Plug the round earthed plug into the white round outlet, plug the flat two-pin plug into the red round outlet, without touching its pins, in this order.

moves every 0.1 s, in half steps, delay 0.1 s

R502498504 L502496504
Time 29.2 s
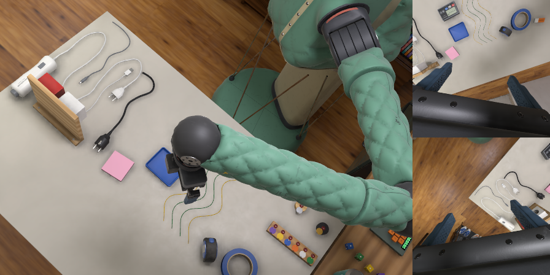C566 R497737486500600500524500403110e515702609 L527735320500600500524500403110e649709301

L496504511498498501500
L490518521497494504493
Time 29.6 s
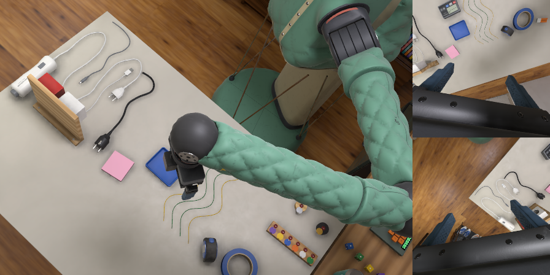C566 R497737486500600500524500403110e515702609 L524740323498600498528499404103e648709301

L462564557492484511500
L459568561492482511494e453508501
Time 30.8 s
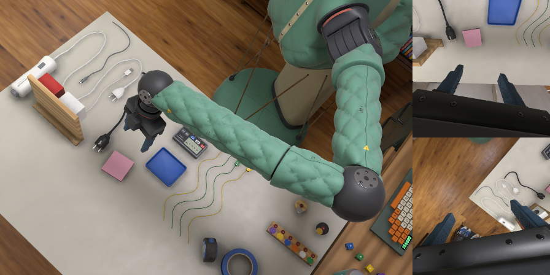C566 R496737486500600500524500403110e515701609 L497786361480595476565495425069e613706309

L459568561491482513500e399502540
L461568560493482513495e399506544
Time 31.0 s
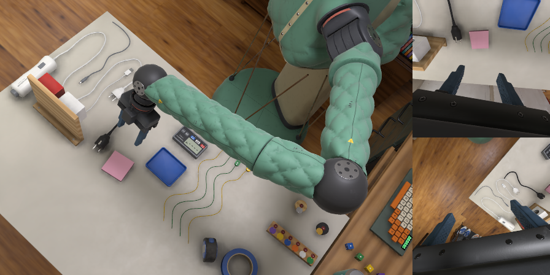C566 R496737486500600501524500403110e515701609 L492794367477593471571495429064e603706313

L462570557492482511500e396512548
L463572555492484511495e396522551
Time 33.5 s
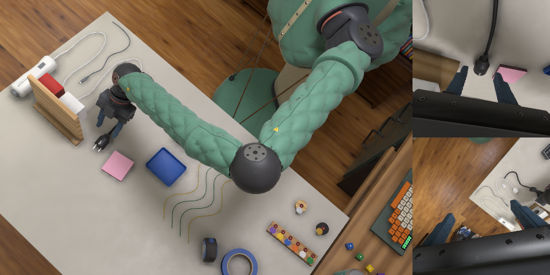C566 R497737486500600500524500403110e515701609 L475833383473587458584500446051e571730325

L497536490
L497536490e481524512
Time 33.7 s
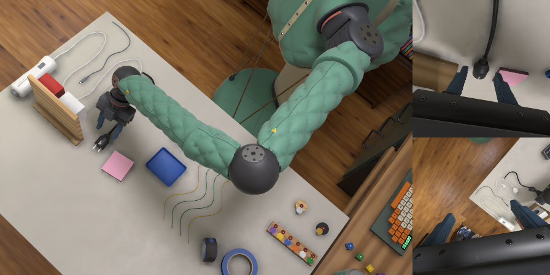C566 R496737486500600500524500403110e515701609 L475837382473587458584500446051e570733325

L496530493
L498518496
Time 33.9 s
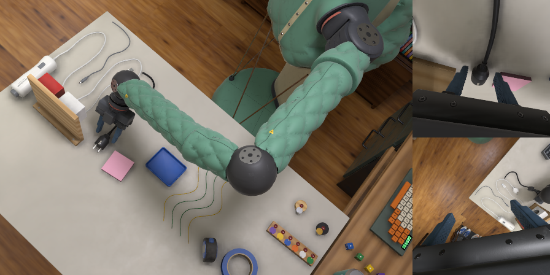C566 R496737486500600500524500403110e515701609 L474842381473587458584500446051e569734326

L502508499
hold
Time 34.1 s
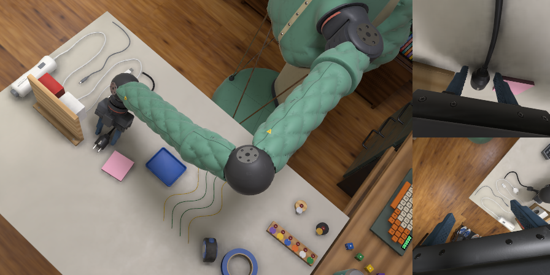C566 R496737486500600500524500403110e515701609 L474844380473587458584500446051e569735326

L503498501498500501460
L502498499498500501460
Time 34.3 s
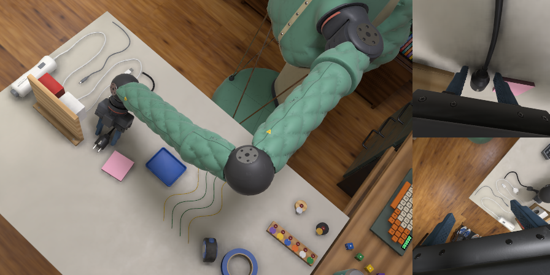C566 R497737486500600500524500403110e515701609 L474844380473587458584500446051e569735326

L502498499500500500460
L502496499500500500464
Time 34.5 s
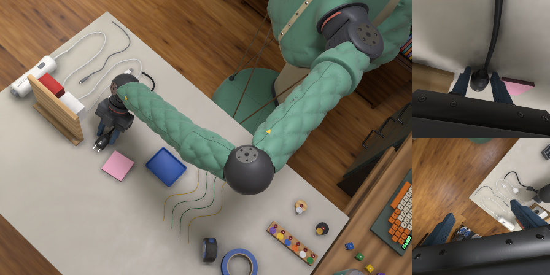C566 R496737486500600500524500403110e515701609 L474844380473586457584500446036e569735326

L503496501
hold
hold
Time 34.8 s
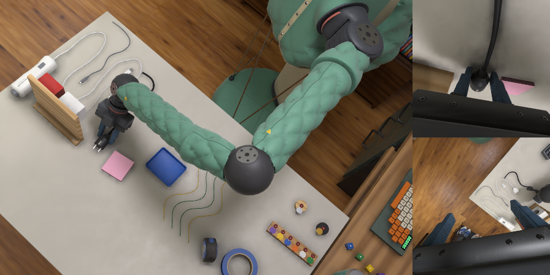C566 R496737486500600500524500403110e515701609 L474844380473586457584500446035e569735326

L504496503
L510488511
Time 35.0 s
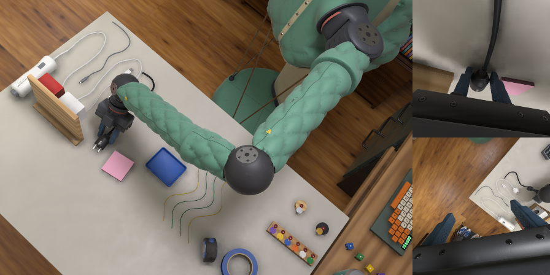C566 R496737486500600500524500403110e515701609 L474844380473586457584500446035e569735326

L517476525503502501500
L522460543503504501500
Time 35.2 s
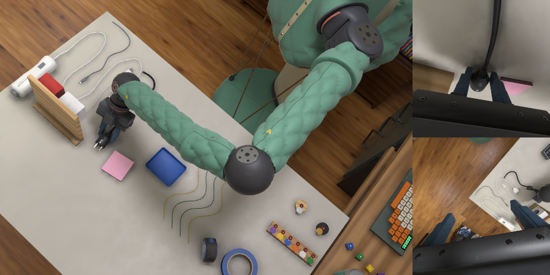C566 R496737486500600500524500403110e515701609 L476842383473587458584500446035e569734326

L520448557500504500500e480476522
L507440571500506500500e466472535
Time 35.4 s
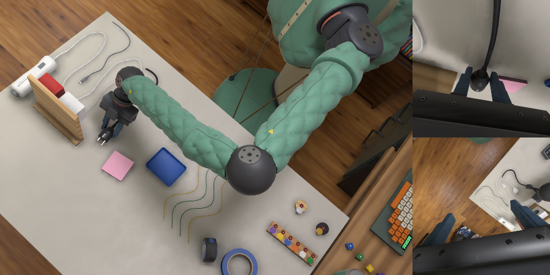C566 R497737486500600500524500403110e515701609 L478837389472587459583501444035e568731327

L492440578499508498500e460476540
L480444575499508498500e457480544
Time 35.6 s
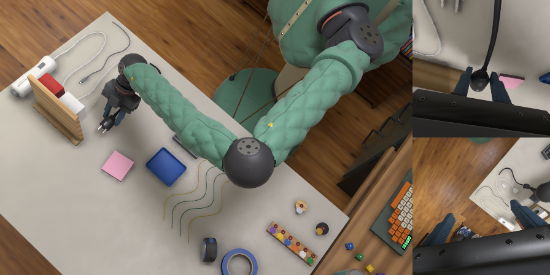C566 R497737486500600500524500403110e515701609 L477830397471587459581500442035e565727331

L472444573500510500500e456480547
L470446569500510500500e457482548
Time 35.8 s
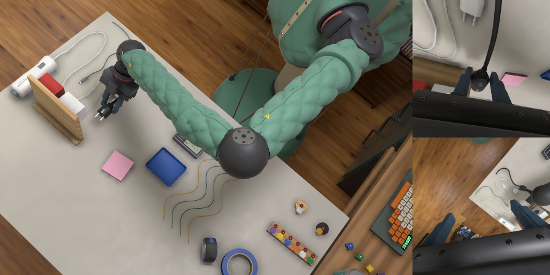C566 R496737486501600500524500403110e515701609 L474825405470587460579500439035e561724335

L473450563501508502500e461484547
L481460550501506502500
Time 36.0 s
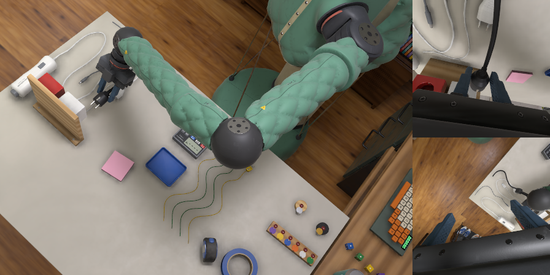C566 R496737486501600500524500403110e515701609 L471820412468587461577500437035e558722339

L488472533
L496488515500502500500
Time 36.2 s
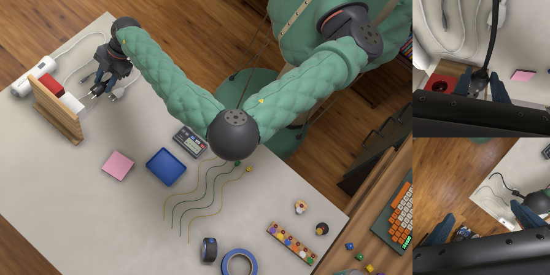C566 R496737486500600500524500403110e515701609 L469817416468586462577500436035e556720342

L499494503
hold
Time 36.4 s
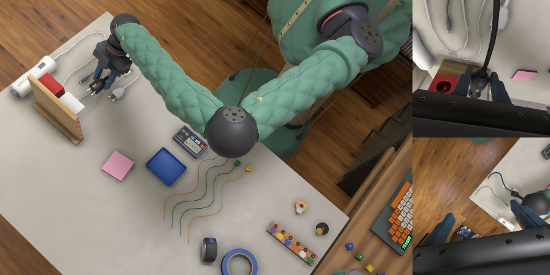C566 R496737486500600500524500403110e515701609 L469816416467586462576500435035e555720342

hold
hold
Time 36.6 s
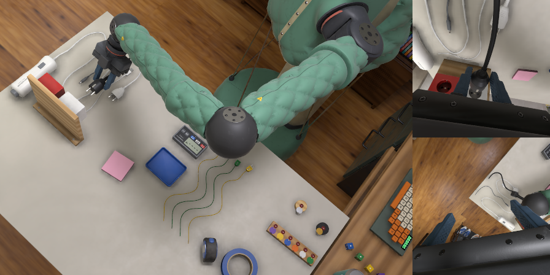C566 R496737486500600500524500403110e515701609 L469816416467586462576500435035e555720342

hold
hold
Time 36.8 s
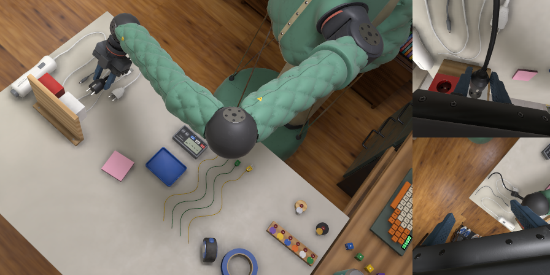C566 R496737486500600500524500403110e515701609 L469816416467586462576500435035e555720342

hold
hold
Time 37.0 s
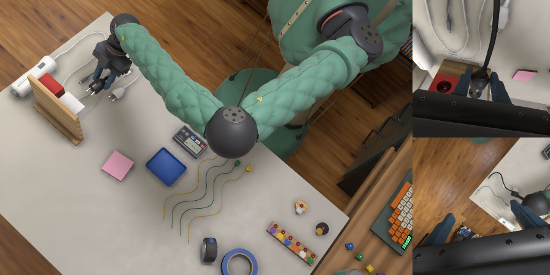C566 R496737486500600500524500403110e515701609 L469816416467586462576500435035e555720342

hold
hold
hold
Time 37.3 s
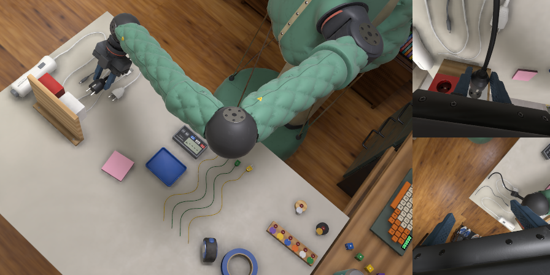C566 R496737486500600500524500403110e515701609 L469816416467586462576500435035e555720342

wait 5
L495498485
L484498472
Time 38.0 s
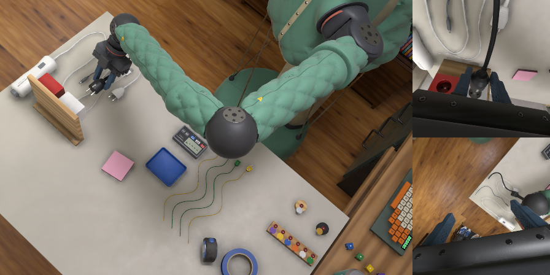C566 R496737486500600500524500403110e515701609 L468816415467586462576500435035e556720342

L477500464499500498500
L475500463
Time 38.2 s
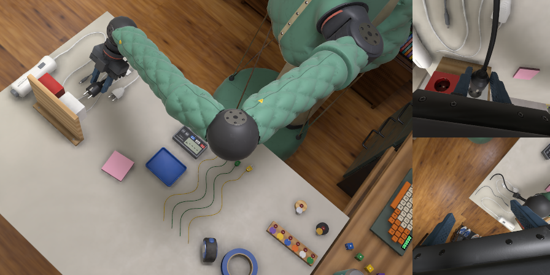C566 R496737486500600500524500403110e515701609 L465817411468587462576499435035e557721341

L476498465e497510499
L478496471e496508502
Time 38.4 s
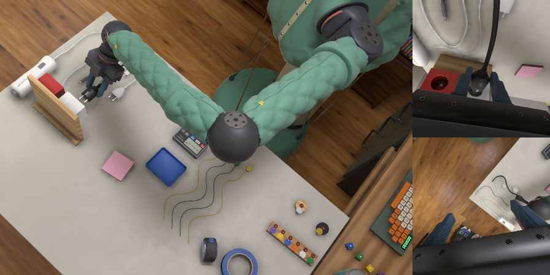C566 R496737486500600500524500403110e515701609 L462817408468587461576499435035e557722340

L484496477e495510503
L489498483e495510503
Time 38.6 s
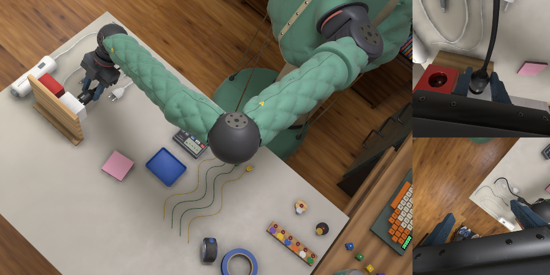C566 R496737486500600500524500403110e515701609 L460817405468587461576499435035e557722340

L490496485
L494496488
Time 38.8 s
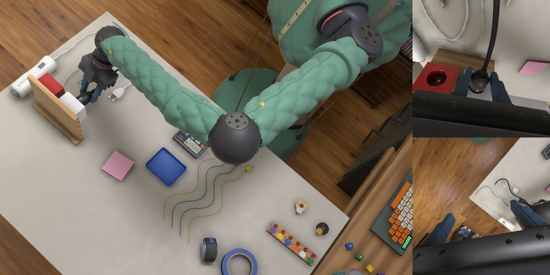C566 R496737486500600500524500403110e515701609 L459817404468587461576499435035e558721339

hold
L501498497500500500500
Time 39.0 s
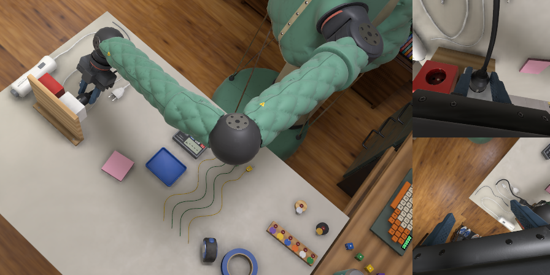C566 R496737486500600500524500403110e515701609 L458817403468587462576499435035e558722339

hold
hold
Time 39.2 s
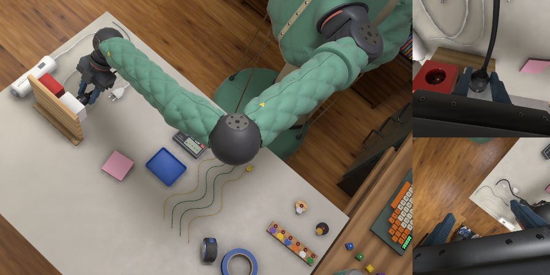C566 R496737486500600500524500403110e515701609 L458817403468587461576499435035e558722339

hold
L495496491
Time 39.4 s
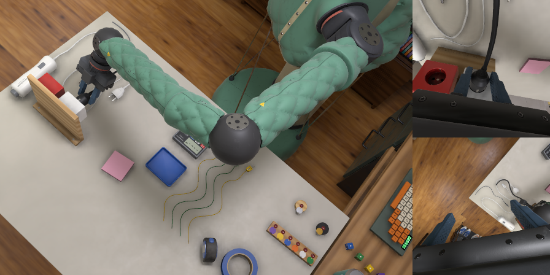C566 R496737486500600500524500403110e515701609 L458817403468587461576499435035e558722339

L489496483500500500510
L489496483500500500505
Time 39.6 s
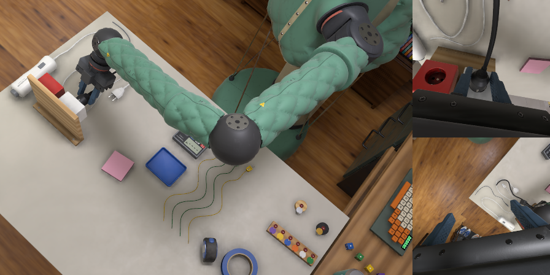C566 R497737486500600500524500403110e515701609 L457817402468587462576499435035e558722339

hold
hold
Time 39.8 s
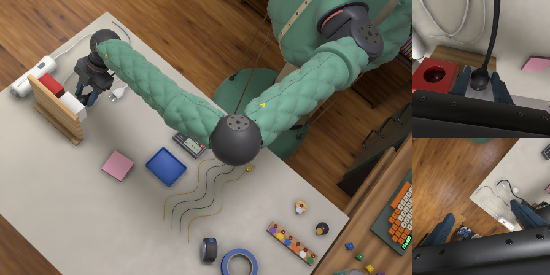C566 R496737486500600500524500403110e515701609 L456817400469587462576499435040e558722339

L505498502
L512496510
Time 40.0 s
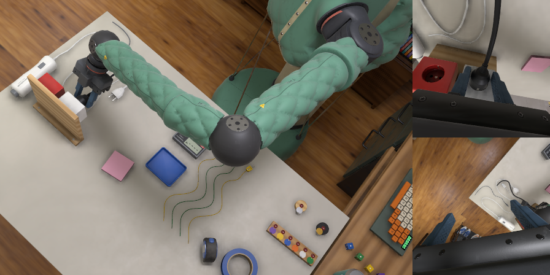C566 R496737486501600500524500403110e515701609 L456817400469587462576499435040e558722339

L515494517
L513496512
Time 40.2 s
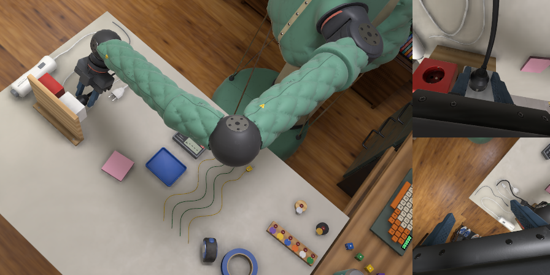C566 R496737486500600500524500403110e515701609 L458817402468587462576499435040e558722339

L506498504
hold
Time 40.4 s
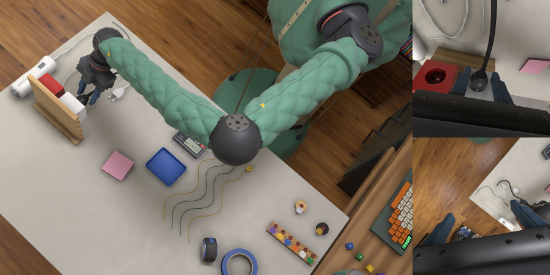C566 R497737486500600500524500403110e515701609 L458817403468587461576499435040e558722339

L502498499500500500460
L502496499
